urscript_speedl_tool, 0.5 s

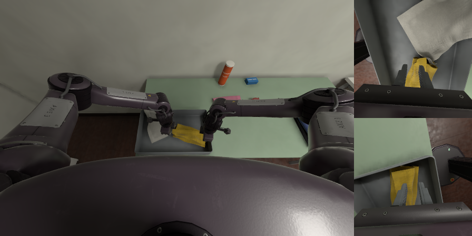R 174 697 236, 3 100 -2, -18 -2 -98, 27. L -53 697 280, 4 100 3, 16 -3 99, 26. Base. Head 0 62. Camera 852, 0 88 47, 100 0 0

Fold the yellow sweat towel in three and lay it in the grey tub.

speedl(in_tool([-0.012, -0.116, 0.075, -0.09, 0.02, -0.10]), a=5) # right
rq_move(185) # right
speedl(in_tool([-0.046, 0.082, 0.081, 0.17, 0.05, -0.27]), a=5) # left
rq_move(185) # left
set_base([0.000, 0.000, 0.000])
set_head([0.00, 0.00])
